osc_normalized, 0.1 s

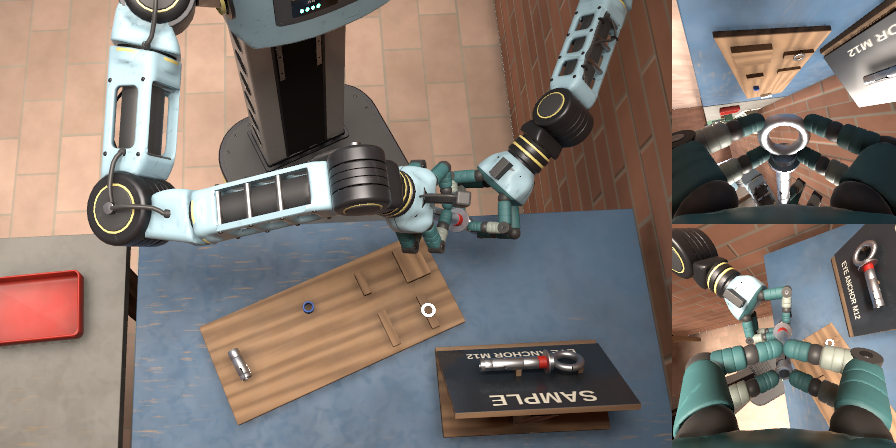R 447 -9 254, 11 54 -84, 82 -52 -23, 0, tips 19 -8 106, 19 7 106, -19 12 109, -19 -13 109. L 452 40 135, 27 -86 -44, 96 18 24, 33, tips 19 24 109, 19 -24 110, -19 -21 110, -19 21 109. Base. Camera 708 -297 1228, -30 15 -94, 44 90 0

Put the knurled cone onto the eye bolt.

[0.010, -0.017, -0.011, 0.036, 0.192, -0.278, 0.99, 0.000, 0.000, 0.000, 0.000, 0.000, 0.000, 0.000, 0.000, 0.000, 0.000, 0.000, 0.000, 0.000, 0.000, 0.000, 0.000, 0.000, 0.000, 0.69, 0.000, 0.000, 0.000, 0.000, 0.000, 0.000, 0.000, 0.000, 0.000, 0.000, 0.000, 0.000, 0.000, 0.000, 0.000]
